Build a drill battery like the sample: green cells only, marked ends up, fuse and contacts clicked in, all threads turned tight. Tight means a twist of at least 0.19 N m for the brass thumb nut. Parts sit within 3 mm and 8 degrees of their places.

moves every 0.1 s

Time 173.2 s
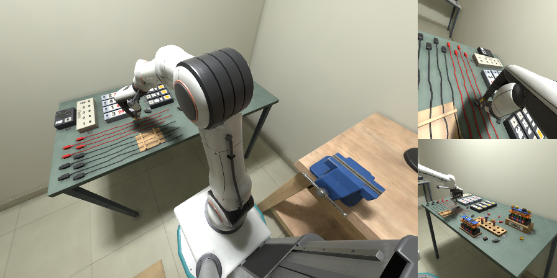C553 R405627384489599504406488531000t521554676i523578678m509564589r485560580l469560572e501532299

R552489508499512499500
R552489507500512499500
R552490507500512498500
R553490507500513498500
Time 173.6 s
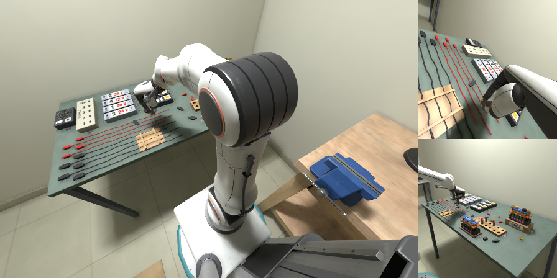C554 R428618385489599506413488549000t521554676i523578678m509564589r485560580l469560572e511525285

R552490508500513498500
R551490508500512498500
R552490508499512498500
R553490508499512499500
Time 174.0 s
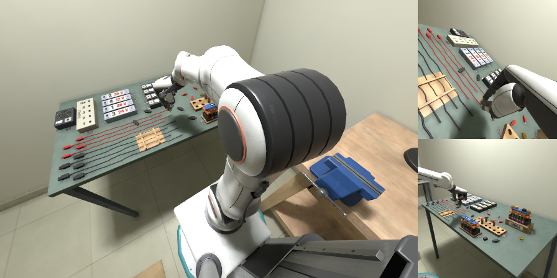C554 R450613388491599508424488564000t521554676i523578678m509564589r485560580l469560572e516524274

R551490507500512499500
R552490508500513498500
R552490508500513498500
R551490508499512498500
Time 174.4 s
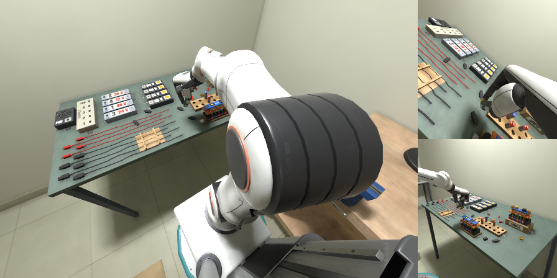C554 R471609391492599509437488577000t521554676i523578678m509564589r485560580l469560572e518525265

R553490508499512498500
R553490508500513498500
R552492508500512498500
R549496507500510498500
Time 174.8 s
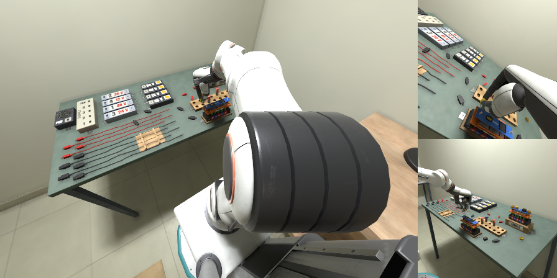C554 R494605395494599510452488587000t521554676i523578678m509564589r485560580l469560572e516525261

R544501507499508498500
R530507505
R516512503
R506510501
